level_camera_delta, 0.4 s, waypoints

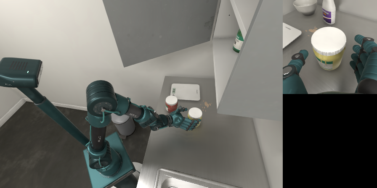R 175 781 483, 87 39 30, 33 0 -94, 98, tips 0 -59 145, 35 58 147, 12 58 147, -12 58 147, -35 58 147. Camera 875, -12 73 67, 99 17 0

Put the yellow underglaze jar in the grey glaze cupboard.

R529540511504500491493t500503501i500495500m500495500r500495500l500495500
